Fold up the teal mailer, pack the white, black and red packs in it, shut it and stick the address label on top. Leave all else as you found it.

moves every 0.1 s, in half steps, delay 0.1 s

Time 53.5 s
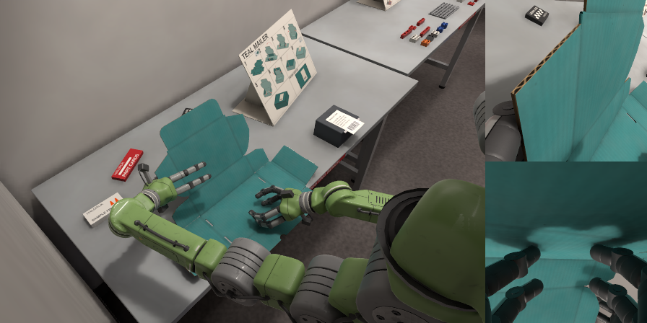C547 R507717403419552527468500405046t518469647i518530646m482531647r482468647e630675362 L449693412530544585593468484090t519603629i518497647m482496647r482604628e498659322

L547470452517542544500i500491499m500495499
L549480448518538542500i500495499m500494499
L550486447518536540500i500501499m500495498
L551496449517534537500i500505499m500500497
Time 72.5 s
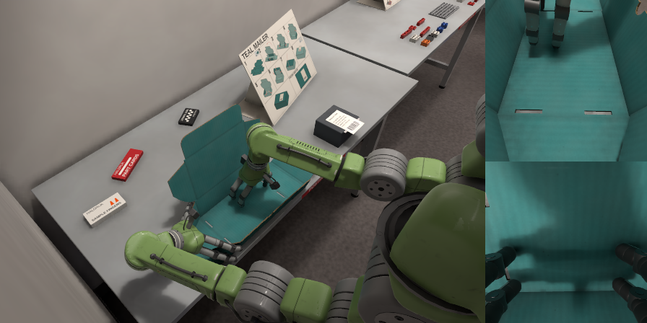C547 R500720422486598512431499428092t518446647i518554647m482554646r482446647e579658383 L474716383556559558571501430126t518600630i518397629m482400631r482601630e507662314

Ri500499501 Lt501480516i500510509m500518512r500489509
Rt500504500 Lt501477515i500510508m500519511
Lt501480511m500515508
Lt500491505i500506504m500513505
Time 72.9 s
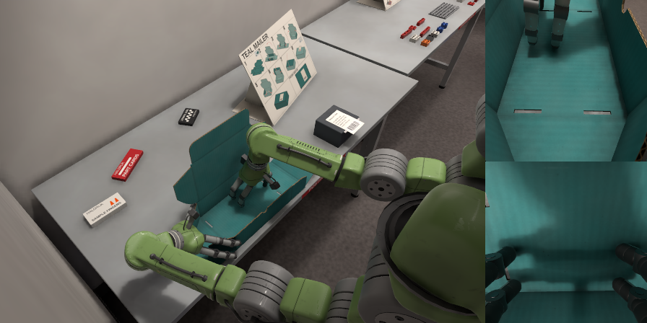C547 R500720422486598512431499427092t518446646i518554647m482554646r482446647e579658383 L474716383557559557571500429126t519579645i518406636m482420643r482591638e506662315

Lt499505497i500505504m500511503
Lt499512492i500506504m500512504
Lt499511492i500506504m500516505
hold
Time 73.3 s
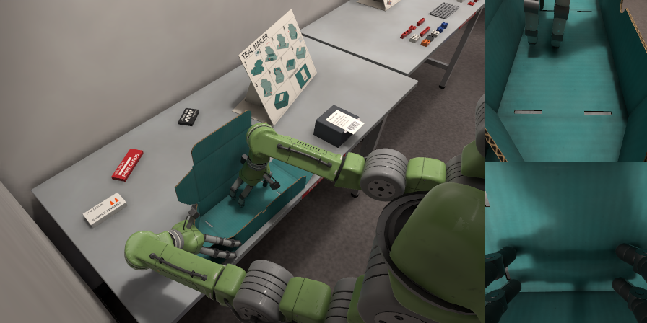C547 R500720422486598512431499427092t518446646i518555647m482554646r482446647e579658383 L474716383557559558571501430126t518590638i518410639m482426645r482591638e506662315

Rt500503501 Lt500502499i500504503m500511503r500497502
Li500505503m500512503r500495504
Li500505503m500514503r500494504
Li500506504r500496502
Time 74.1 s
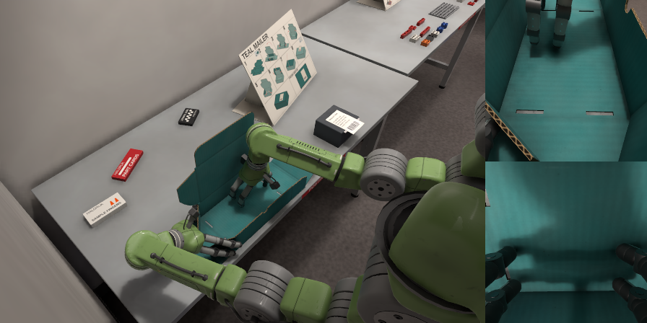C547 R500720422486598512431500427092t519446647i518555647m482554646r482446647e579658383 L474716383556559558571501430126t518591637i518409638m482430645r482580644e507662315

Li500501500r500490503
Rt500502501 Li500505503r500494502
Li500505504
Lm501509502
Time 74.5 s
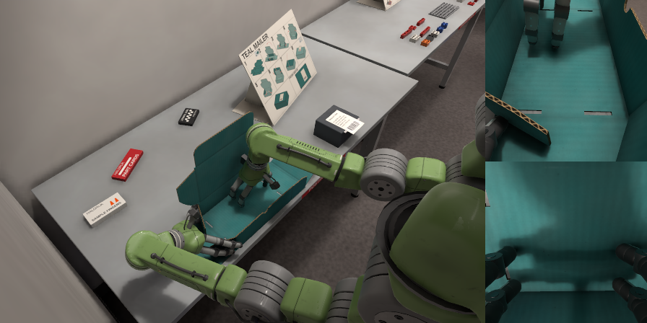C547 R500720422486598513431500427092t519446647i518554647m482554646r482446647e579658383 L474716383556559558571500430126t518591637i518410638m482435647r482576645e507662314

hold
hold
L503508502
L503514502
Rt500502500 L503516502
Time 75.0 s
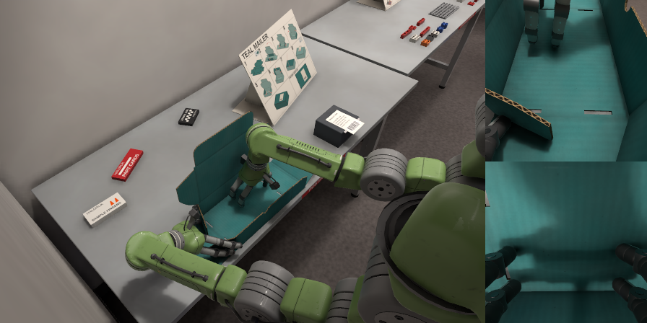C547 R500720422486598513431500427092t519446647i518554646m482554646r482446647e579658383 L474717383556559558571500430126t518592637i518410639m482437647r482575646e506662315

L503516502
L503518502i500503501m500506501
L503520502t501499500i500502500
L506522502t501498500m500504501
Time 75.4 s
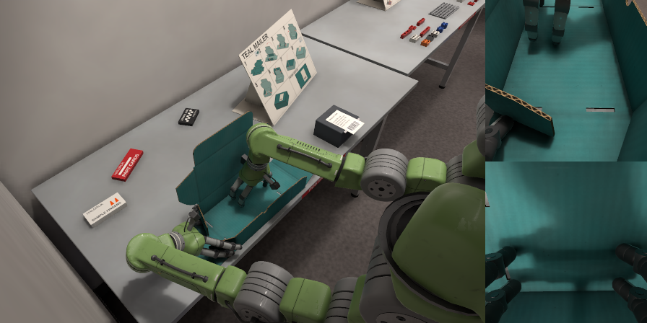C547 R500720422486598513431499427092t518446647i518554647m482554646r482446647e579658383 L474718383556559559571503430126t519591637i518411639m482440647r482577645e506663315

L506522502i500504501m500505501
Li500505502
Lt500499501i500505504
L507522500
hold
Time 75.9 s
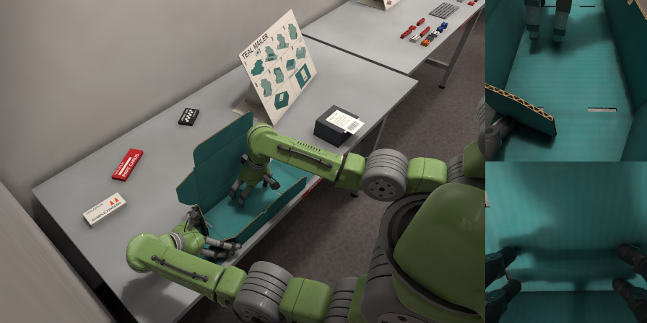C547 R500720422486598513431499427092t518446647i518554647m482554646r482446647e579658383 L474718383555559559571503430126t519590637i518412639m482440647r482577645e506663315

hold
R511486498501500498500t501498500i500501501m500503500r500497500
R517448496501502498500t501492500i500508501m500508500r500492500
R513414499502502501500t500485499i500514500m500513500r500487499
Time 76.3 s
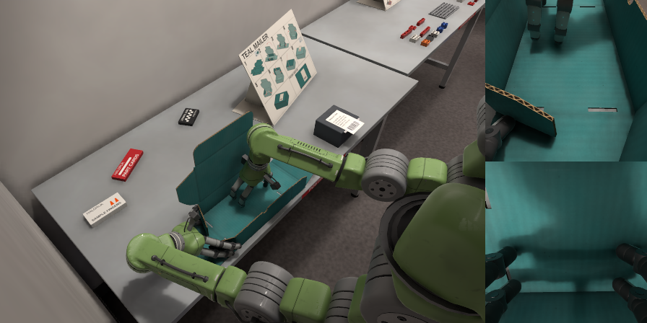C547 R502715422487598513431500428097t519444647i518557647m482557647r482443647e580657382 L473718384555559559571503430126t519590638i518413641m482441647r482578644e506663314

R520412498497506501500t500482499i500517499m500517500r500483499
R544422509483524501500t499483497i500518496m500518497r500482496
R573438523467546503500t500484494i500517492m500517493r500482493
R600452537456562503500t500484491i500517490m500517490r500483490e549480524 Le497500505
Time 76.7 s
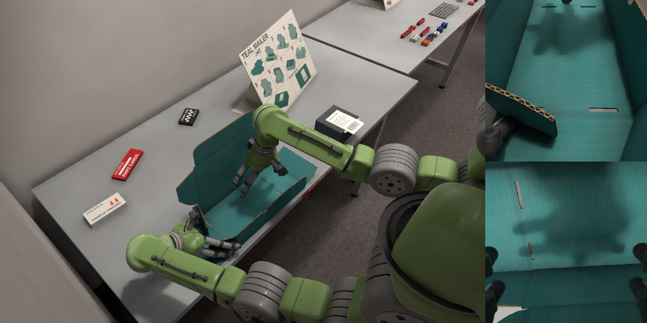C547 R511699423486599505419491441126t518422644i518578644m482579644r482422644e586650383 L473718383555559559571503430126t519590638i518413641m482441647r482578644e506663315

R613460543448572503500t500483488i500519488m500518488r500481488e553494529
R606470546444576502500t500483487i500519488m500519488r500481488e547496534
R592482546442576501500t500488490m500513491e538494538
R570500547439574499500i500507495e526490545
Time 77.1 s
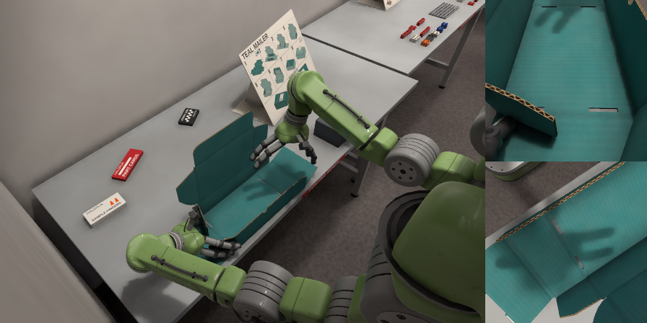C547 R532692431478595477403476497126t519401629i518600630m482600630r482399630e596649390 L474718383555559559572503430126t519590638i518413641m482441647r482578644e506662315

R551512546437572498500e521480549 Le498510503
R541518547437572498500
R534522543439570499500
R520534539444556502500
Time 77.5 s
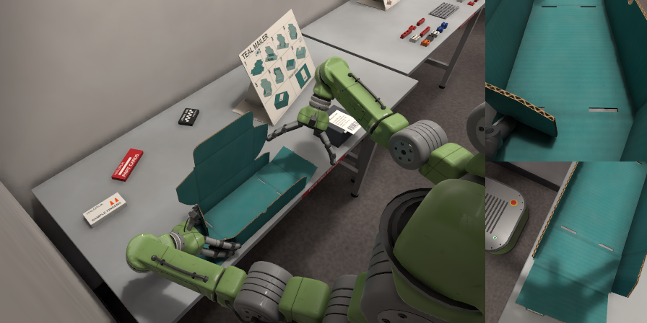C547 R540694438462581455413486548126t519399627i518602629m482601629r482397629e600646400 L474718383555559559572503430126t519590638i518413641m482441647r482578644e506663314

R503552533451540510500e510530551 Le497500505
R479572529459522519500
R464580523467508526500
R472554515481502519500
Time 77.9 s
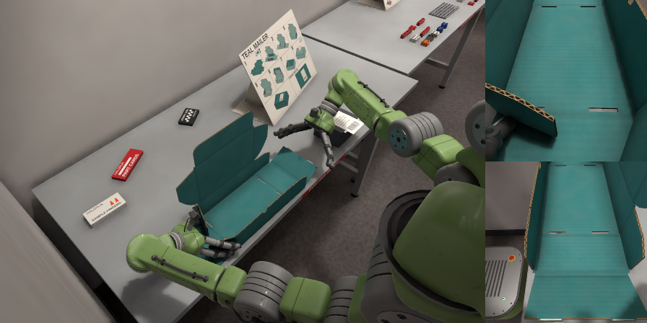C547 R538707445442555440428501570126t519399627i518602629m482601629r482397629e599651414 L474718383555559559572503430126t519590638i518413641m482441647r482578644e506663314

R488522504
hold
hold
hold
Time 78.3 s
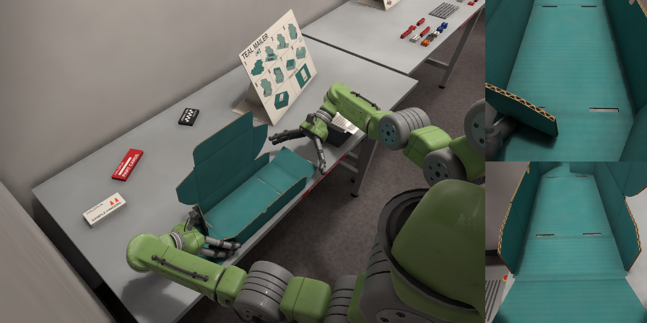C547 R537710446440551439429500570126t519399627i518602629m482601629r482397629e599653416 L474718384555559559572503430126t519590638i518413641m482441647r482578644e506663314

hold
R496502502
R494504501
hold
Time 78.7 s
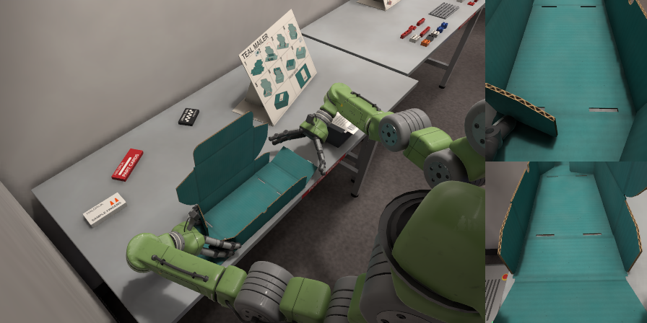C547 R536710446440552439429500570126t519399627i518602629m482601629r482397629e598653416 L474718384555559559572503430126t519589638i518413641m482441647r482578644e506663314

hold
hold
R486518489498500503500
R474532477494500506500
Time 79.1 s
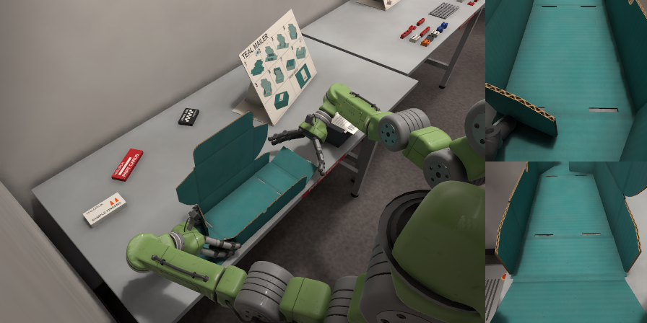C547 R534712444439550438428500570126t519399627i518602629m482601629r482397629e598654416 L474718384555559559572503430126t519589638i518413641m482441647r482578644e506663314

R470530472494500506500
R469516474494500506500
R470510472495500504500
R472508473495500504500
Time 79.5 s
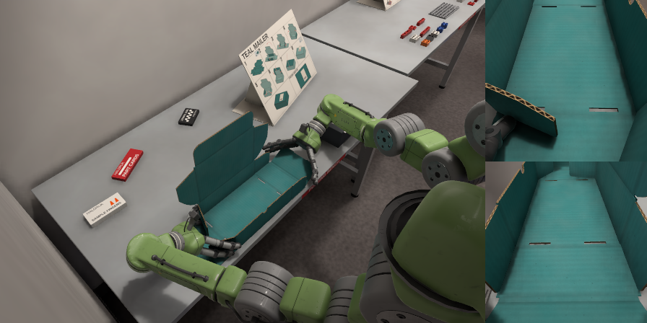C547 R528716438438545436428500570126t519399627i518602629m482601629r482397629e596657414 L474718384555559559572503430126t519589638i518413641m482441647r482578644e506663314

R483506482
hold
hold
hold
Re505520489
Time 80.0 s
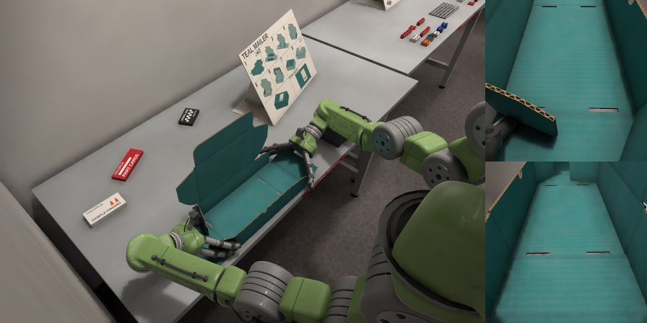C547 R527716437437544436428500570126t519399627i518602629m482601629r482397629e595657413 L474718384555559559572503430126t519589638i518413641m482441647r482578644e506663314

Re505520489
hold
Rt500503502i500497502m500497502r500504502
Rt500509507i500490506m500490506r500510506
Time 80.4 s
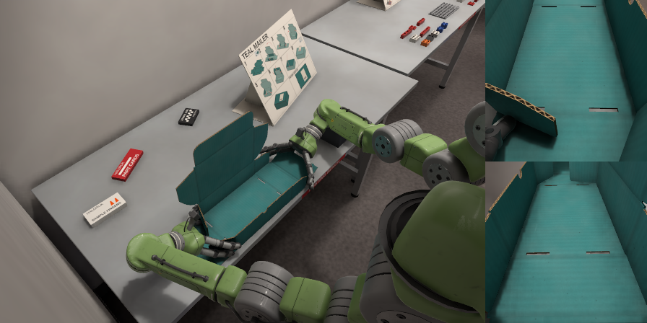C547 R527716437437544436428500570126t519399627i518602629m482601629r482397629e595659412 L474718384555559559572503430126t519589638i518413641m482441647r482578644e506663314

Rt500512510i500487508m500487509r500513508
Rt500512510i500488508m500487509r500512508
Rt500511509i500493505m500489507r500511507
Ri500504497m500489507r500511507
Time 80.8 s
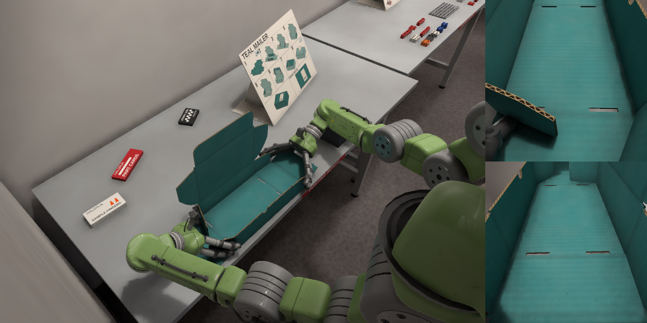C547 R527716437437544436428500570126t519412638i518590637m482588638r482411638e595659413 L474718384555559559572503430126t519589638i518413641m482441647r482578644e506663314

Rt500497497m500487507r500513508
Rm500500499r500512506
Rt500502500i500501499m500499500r500501500
Rt500518508i500481509m500479506r500519505
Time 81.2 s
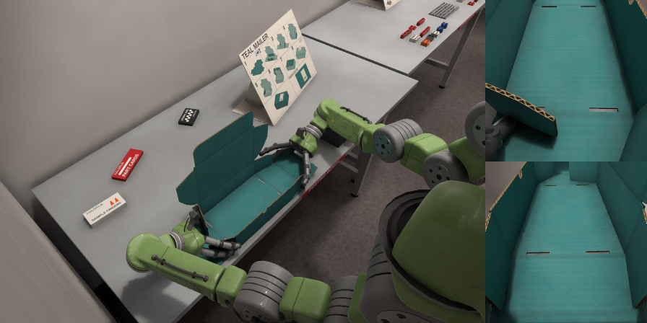C547 R527716437437544436428500570126t519411637i518594633m482580643r482424645e595659413 L474718384555559559572503430126t519589638i518413641m482441647r482578644e506663314

Rt500532512i500460515m500454509r500541506
Rt500540509i500445513m500438504r500559502
Rt500530505i500455507m500449499r500550499
Rt500528501i500461502m500463492r500536493
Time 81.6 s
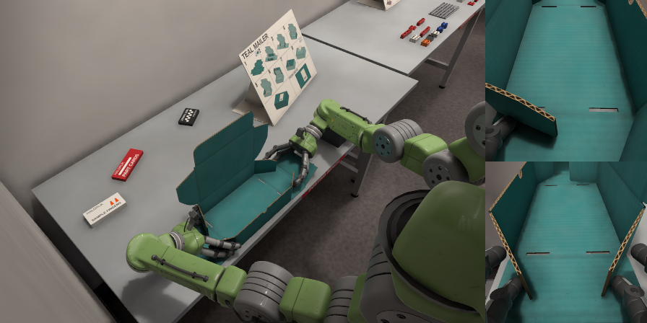C547 R527716437437544436428500570075t519454650i518544649m482525650r482474650e595659412 L474718384555559559572503430126t519589638i518413641m482441647r482578644e506663314

Rt500525494i500468495m500477487r500523487
Rt500523491i500478493m500489490r500511490
Rt500502496i500504498m500519504r500481503
Rt500478502i500521502m500534508r500466508
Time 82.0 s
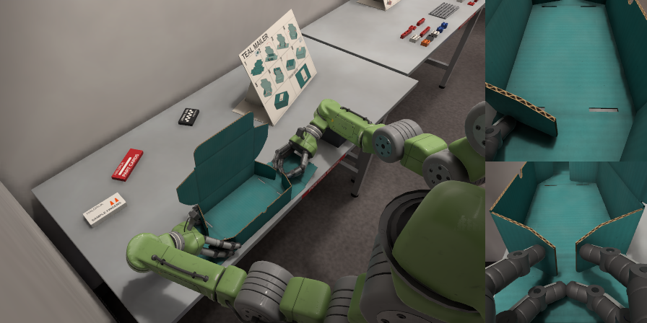C547 R527716437437544436428500570022t519479644i518516644m482507639r482493640e595659413 L474718384555559559571503430126t519589638i518413641m482441647r482578644e506663314

Rt500473504i500527504m500536508r500465508
Rt500504501i500494498m500498501r500503501
Rt500529497m500473496r500528496
Rt500528497i500485497m500472495r500528495
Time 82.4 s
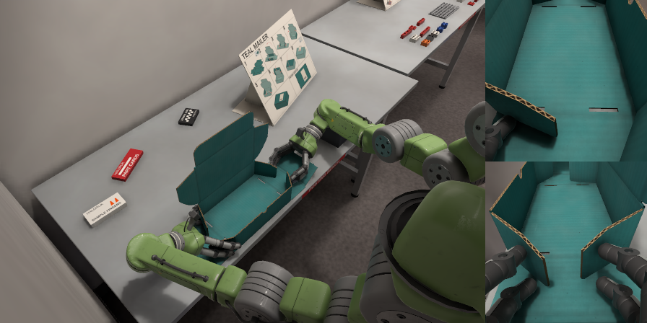C547 R527716437437544436428500570053t519463648i518532647m482531648r482469648e595659413 L474718384555559559571503430126t519589638i518413641m482441647r482578644e506663314

Rt500514498i500496499m500486497r500514497
Rt500463501i500531502m500541502r500459502
Rt500459502i500532502m500545503r500455503
hold
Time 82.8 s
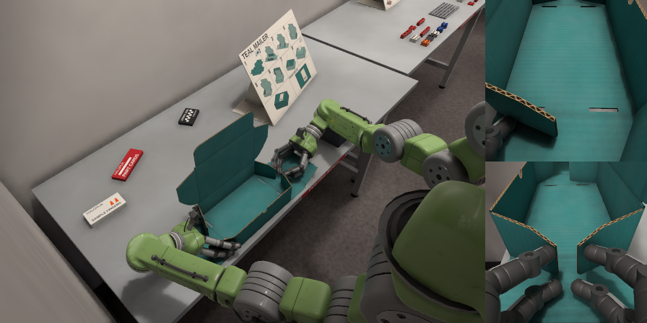C547 R527716437437544436428500570076t519454649i518545648m482541649r482459649e595659413 L474718384555559559571503430126t519589638i518413641m482441647r482578644e506663314

Rt500524499i500481498m500477498r500523497
Rt500538498m500462497r500538497
Rm500466497r500533497
Rt500513498
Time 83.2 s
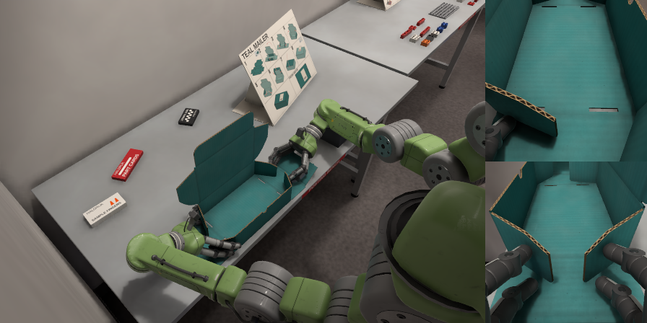C547 R527716437437544436428500570042t519475648i518533647m482522648r482478647e595659413 L474718384555559559571503430126t519589638i518413641m482441647r482578644e506663314

Rt500463500i500527500m500539500r500461500
hold
hold
Rt500529498i500479498m500471497r500529497
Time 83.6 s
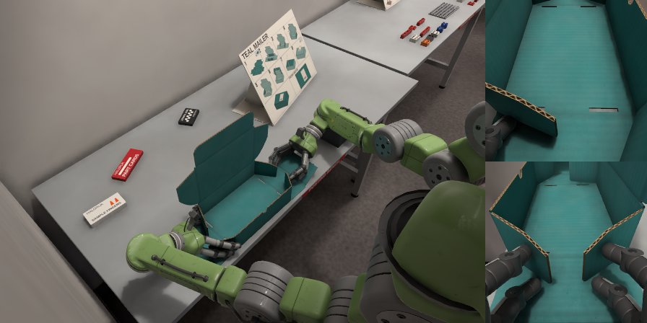C547 R527716437437544436428500570090t519447648i518553648m482549648r482451648e595659413 L474718384555559559571503430126t519589638i518413641m482441647r482578644e506663314

Rt500538499i500472499m500461498
hold
hold
Rt500470501i500526500m500534501r500466501
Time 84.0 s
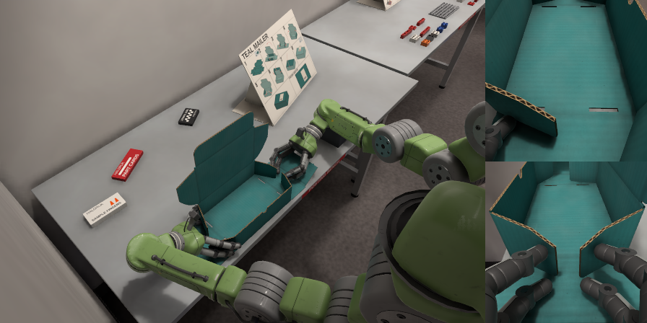C547 R527716437437544436428500570035t518480647i518531647m482516646r482483646e595659413 L474718384555559559571503430126t519589638i518413641m482441647r482578644e506663314

Rt500461500m500543501r500458501
R493500493501500498500t500469498i500523499m500536499r500465499
R487500487504500498500t500491498i500505499m500513498r500488498
R484500485504500498500t500504499i500502499m500500498r500500498
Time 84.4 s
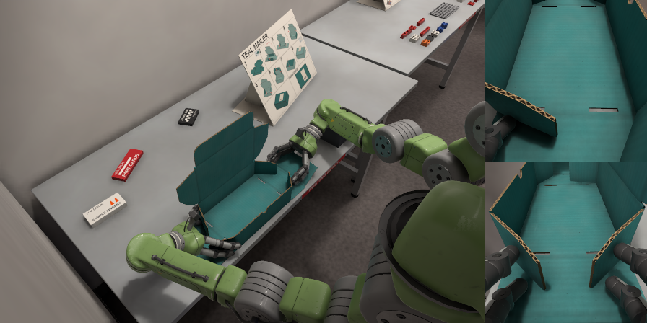C547 R526716436438545436428500570096t518444647i518556647m482554648r482446648e595660411 L474718384555559559571503430126t519589638i518413641m482441647r482578644e506663314

R482500484502500497500
R482498484502500497500m500496500r500503500
R481500481505500496500t500508500i500488501m500492501r500508501
R480498480505500496500t500509500m500491501r500509501
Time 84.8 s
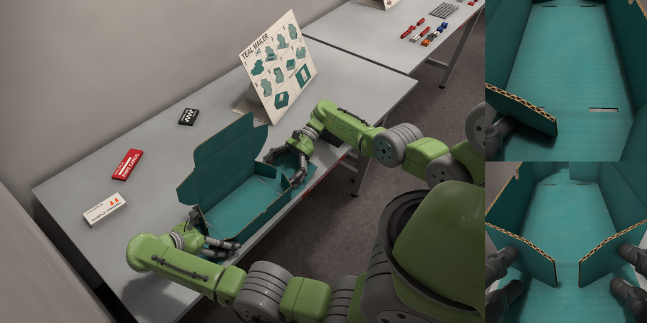C547 R523716433439548438429500570090t518450646i518556646m482550647r482450647e595660408 L474718384555559559572503430126t519589638i518413641m482441647r482578644e506663314

R479500477t500509500i500486501m500492500r500509500
R476500475502500497500t500507500i500486500m500492499r500509499
R472500473505500496500t500505500i500487499m500490499r500510499
R469498471506500494500t500504500i500489499m500491499r500509499
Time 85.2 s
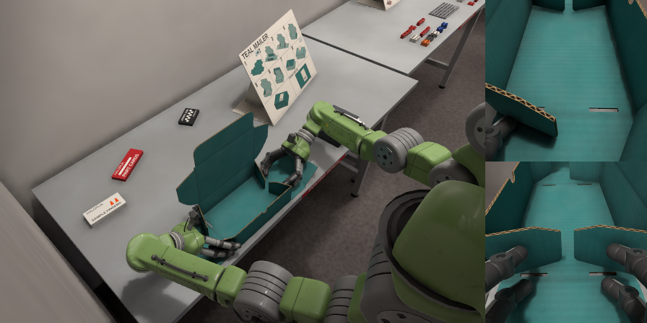C547 R519715429440551439429500570066t518459646i518541647m482541647r482460647e594661404 L473718384555559559571503430126t519589638i518413641m482441647r482578644e506663315

R470500469504500493500t500501500i500496500m500496500r500504500
R472500470505500496500t500496500i500504500m500503500r500496500
R470500472505500496500t500493501i500509501m500508501r500492501
R470500472506500494500t500493501i500509501m500509501r500491501e494510480 Le497500505
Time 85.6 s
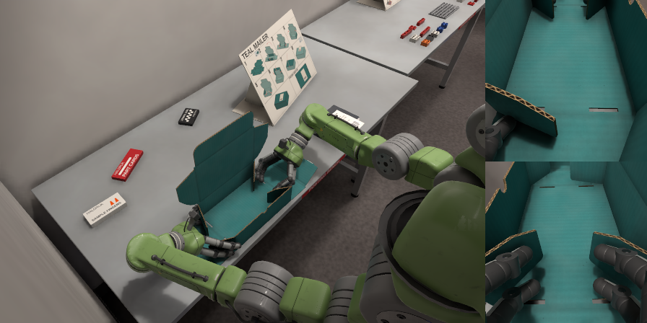C547 R513715422442556441428500570063t518459646i518538646m482538647r482462647e593662399 L474718384555559559571503430126t519589638i518413641m482441647r482578644e506663315

R470498472505500496500t500495500i500508500m500507500r500493500
R481500478502500497500t500496500i500506500m500505500r500495500
R489500491501500498500i500505500m500504500r500496500
Rt500497500m500503500r500497500
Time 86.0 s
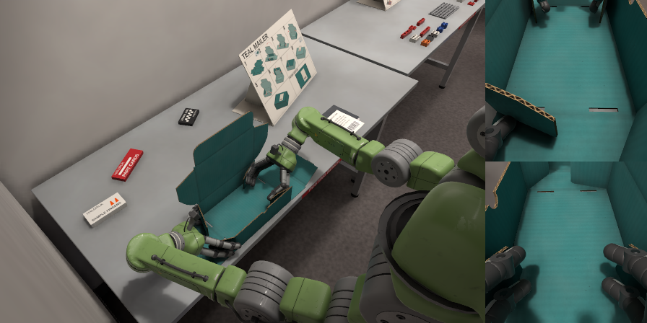C547 R508715418443559442429500570075t518454647i518545647m482545647r482455647e592663396 L473718384555559559571503430126t519589638i518413641m482441647r482578644e506663315

Ri500503500
Rm500502500r500498500
hold
hold
